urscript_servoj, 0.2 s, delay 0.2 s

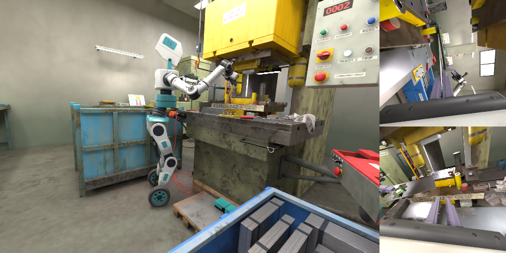R joints 41 55 6 89 -85 82 -5, 570 -375 1052, 67 62 -41, 47 -78 -41, 20. L joints 113 42 -113 104 20 15 -9, 529 -50 1067, 29 -94 -16, 3 -16 99, 2. Torso joints 374. Base. Camera -150 -1609 890, 27 95 -16, 96 -26 4
servoj([0.7178, 0.9686, 0.0975, 1.5563, -1.4834, 1.4351, -0.0950]) # right
rq_move(215) # right
servoj([1.9638, 0.7256, -1.9673, 1.8131, 0.3474, 0.2652, -0.1550]) # left
rq_move(251) # left
set_torso([0.374])
set_base([0.000, 0.000, 0.0000])

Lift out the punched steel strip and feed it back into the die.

servoj([0.8314, 0.9352, -0.0943, 1.6264, -1.7367, 1.3581, -0.1356]) # right
rq_move(235) # right
servoj([1.7721, 0.6421, -1.7373, 1.8768, 0.3370, -0.2256, -0.2150]) # left
rq_move(255) # left
set_base([0.000, 0.000, 0.0001])
